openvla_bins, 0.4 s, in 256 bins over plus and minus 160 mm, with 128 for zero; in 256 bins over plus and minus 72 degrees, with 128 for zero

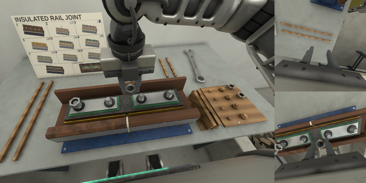R -20 -9 312, 0 61 79, 99 -12 9, 29. L -472 30 242, 0 61 79, 14 78 -61, 44. Base. Head -8 53. Camera 442, 0 -61 -80

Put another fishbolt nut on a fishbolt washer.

77 137 130 128 125 124 45 128 128 128 128 128 128 102 128 128 128 128 128
